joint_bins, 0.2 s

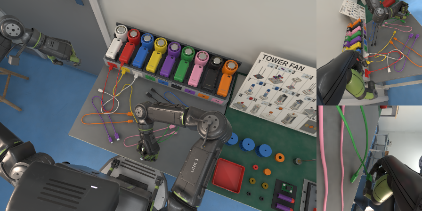R joints 99 10 -122 103 143 -90 168, 209 -52 32, -71 28 -65, -35 -94 -2, 5, tips 18 33 105, 18 62 107, 7 44 65, -10 40 58, -21 40 52. L joints 119 73 -103 92 129 -82 -53, 431 337 222, 0 -1 -100, -28 96 -1, 26, tips 16 -19 106, 16 -75 107, 6 -44 74, -10 -40 66, -21 -39 59. Torso joints 332. Base. Camera 167 -133 951, 30 10 -95, 35 -94 1

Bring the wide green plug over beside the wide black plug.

128 128 128 128 128 128 128 0 128 128 128 128 128 128 128 128 128 128 128 128 128 128 128 128 128 128 128 128 128 128 68 128 128 128 128 128 128 128 128 128 128 128 128 128 128 128 128 128 128 128
